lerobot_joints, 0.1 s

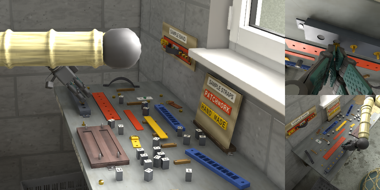R joints 94 28 75 135 -133 -96 117, 582 3 58, 63 -8 -77, 14 99 1, 4. Torso joints 490. Camera 88 -1552 612, 41 86 -32, 91 -42 4
{"j1.pos": 93.6, "j2.pos": 28.1, "j3.pos": 75.0, "j4.pos": 135.4, "j5.pos": -132.5, "j6.pos": -96.4, "j7.pos": 117.5, "grip.pos": 3, "t1.pos": 490.4}

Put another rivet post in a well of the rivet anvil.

{"j1.pos": 93.2, "j2.pos": 28.0, "j3.pos": 74.5, "j4.pos": 135.5, "j5.pos": -133.6, "j6.pos": -96.2, "j7.pos": 118.0, "grip.pos": 0, "t1.pos": 490.4}
